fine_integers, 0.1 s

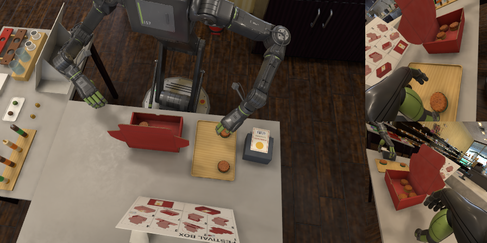R 428 -181 956, -3 32 -95, 63 74 23, 57, tips 15 11 124, 21 83 125, 4 83 125, -12 83 121, -27 85 109. L 369 402 871, -7 -7 -99, -80 60 2, 76, tips 15 -1 124, 24 -92 126, 6 -92 126, -10 -40 66, -22 -39 59. Base. Camera 917 401 2011, -41 -16 -90, -29 96 -4
42781,-18142,95577,-9823,-28099,-4464,5689,1492,1116,12410,2105,8292,12537,434,8319,12538,-1242,8304,12149,-2713,8509,10929,36867,40187,87077,13647,-27211,457,7565,1541,-120,12439,2403,-9188,12560,631,-9183,12577,-995,-4020,6577,-2170,-3887,5928,0,0,0

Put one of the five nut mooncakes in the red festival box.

42808,-18156,95559,-9823,-28098,-4453,5701,1504,1093,12409,2101,8311,12537,438,8337,12541,-1238,8239,12151,-2713,8505,10931,36852,40447,86344,13684,-27254,289,7588,1544,-111,12437,2398,-9251,12552,629,-9197,12578,-997,-4026,6591,-2090,-3968,5860,6,5,1
